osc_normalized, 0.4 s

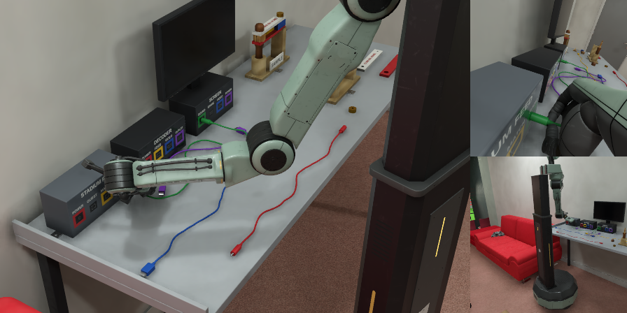R 537 290 27, 41 -1 -91, 24 -96 12, 0, tips 19 48 125, 25 64 130, 9 54 75, -13 51 68. Base. Camera -641 1056 1073, 60 -58 -56, -70 -72 0

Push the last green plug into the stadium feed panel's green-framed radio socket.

[-0.053, -0.006, 0.004, 0.000, 0.000, 0.000, 0.79, -0.023, -0.229, 0.102, -0.050, 0.250, 0.113, -0.006, -0.009, 0.055, 0.000, -0.008, 0.068, 0.004, 0.000, -0.001]
